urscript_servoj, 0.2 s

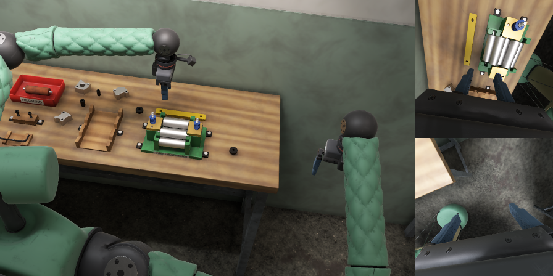R joints -59 85 86 108 96 -116 14, 510 -715 235, 0 0 -100, 0 -100 0, 110. L joints 103 16 -88 92 102 -94 -6, 743 -126 187, -1 0 -100, -99 -13 1, 46. Torso joints 547. Base. Camera -305 -482 1228, 64 12 -76, 25 -97 6
servoj([-1.0263, 1.4776, 1.4924, 1.8903, 1.6705, -2.0226, 0.2508]) # right
rq_move(0) # right
servoj([1.7916, 0.2794, -1.5442, 1.6089, 1.7886, -1.6433, -0.1021]) # left
rq_move(149) # left
set_torso([0.547])
set_base([0.000, 0.000, 0.0000])

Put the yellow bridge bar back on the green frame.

servoj([-1.0248, 1.4770, 1.4943, 1.8921, 1.6717, -2.0250, 0.2521]) # right
servoj([1.7576, 0.2360, -1.5865, 1.5201, 1.7477, -1.5999, -0.1570]) # left
set_base([0.000, 0.000, 0.0001])
